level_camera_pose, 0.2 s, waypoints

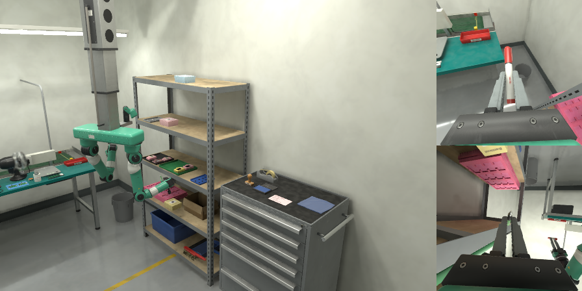R -449 1089 2429, -36 36 86, -92 2 -39, 9. L -961 941 2654, -42 54 73, 84 -7 53, 15. Base. Camera 1390, 0 30 95, 100 -1 0
R388772857464536586408502461009 L260735913458554573584493553015 B500500500

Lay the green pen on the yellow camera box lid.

R390793864478553582403498475000 L260735913459554573584493553000
